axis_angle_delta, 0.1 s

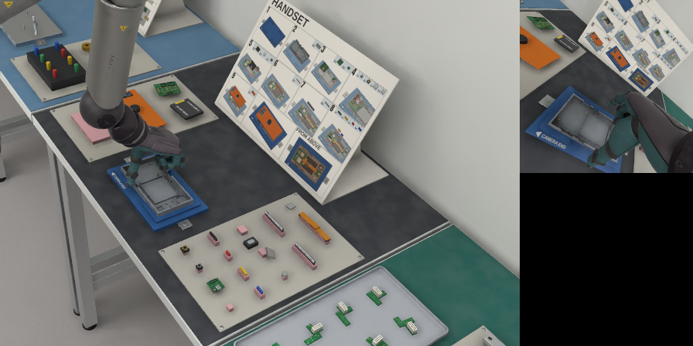R 450 1 60, -1 1 -100, 100 -1 -1, 72, tips 15 -12 123, 15 106 124, 6 44 74, -10 40 66, -21 39 59. Base. Camera -64 -952 979, 48 59 -64, 81 -58 7

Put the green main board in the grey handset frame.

position: 0.4 0.6 0.0; gripper: 5.6; thumb: 0.0 1.5 0.2; index: 0.0 -1.6 0.2; middle: 0.0 -0.1 0.1; ring: 0.0 0.0 0.0; little: 0.1 0.0 -0.1
